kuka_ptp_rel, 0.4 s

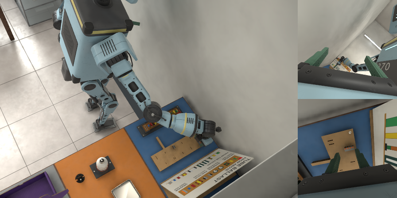R joints 38 56 -2 51 -128 88 -40, 385 -706 851, 3 1 -100, 16 -99 0, 46. L joints -23 9 -6 127 -50 54 -74, 253 93 1030, 45 -75 49, -83 -14 54, 110. Torso joints 495. Base. Camera -294 -1039 2464, 28 38 -88, 92 -38 13

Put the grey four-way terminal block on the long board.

R: PTP_REL {A1 7.02, A2 -1.50, A3 -4.06, A4 -7.29, A5 -3.15, A6 -0.43, A7 -3.09}
L: PTP_REL {A1 0.02, A2 0.00, A3 -0.02, A4 -0.05, A5 -0.01, A6 -0.01, A7 0.01}
